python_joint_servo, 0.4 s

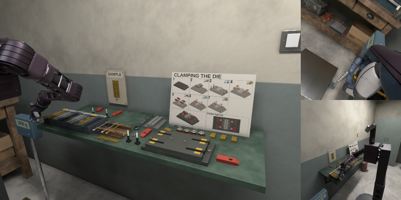R joints 53 -3 -93 78 66 -45 -2, 328 238 36, -19 2 -98, 10 99 0, 0, tips 15 31 90, 16 47 92, 6 36 62, -8 34 55, -18 32 49. Torso joints 781. Base. Camera -344 -832 469, 87 40 -29, 40 -92 -5
arm.servo_j([0.930, -0.053, -1.617, 1.363, 1.156, -0.794, -0.028])
arm.gripper.move(0.000)
arm.move_thumb(0.015, 0.031, 0.090)
arm.move_index(0.016, 0.047, 0.092)
arm.move_middle(0.006, 0.036, 0.062)
arm.move_ring(-0.008, 0.034, 0.055)
arm.move_little(-0.018, 0.032, 0.049)
torso.move(0.781)
base.move(0.000, 0.000, 0.000)

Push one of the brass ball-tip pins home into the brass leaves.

arm.servo_j([0.948, -0.067, -1.583, 1.257, 1.264, -0.794, -0.169])
arm.move_thumb(0.015, 0.030, 0.090)
arm.move_middle(0.006, 0.036, 0.063)
